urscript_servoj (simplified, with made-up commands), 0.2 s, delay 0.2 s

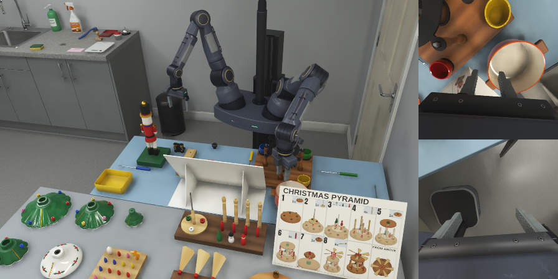R joints 10 1 -23 128 -24 43 -17, 271 -379 891, 0 0 -100, 0 -100 0, 110. L joints 26 44 21 71 -37 68 -28, 559 363 879, 0 0 -100, 52 86 0, 40. Torso joints 476. Base. Camera 1690 723 1902, -69 -44 -58, -50 86 -6
right: servoj([0.1809, 0.0177, -0.4035, 2.2257, -0.4179, 0.7446, -0.2976])
right: rq_move(0)
left: servoj([0.4523, 0.7624, 0.3625, 1.2384, -0.6455, 1.1849, -0.4830])
left: rq_move(162)
set_torso([0.476])
set_base([0.000, 0.000, 0.0000])

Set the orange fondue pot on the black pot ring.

left: servoj([0.4586, 0.8401, 0.3211, 1.2670, -0.6729, 1.0676, -0.4286])
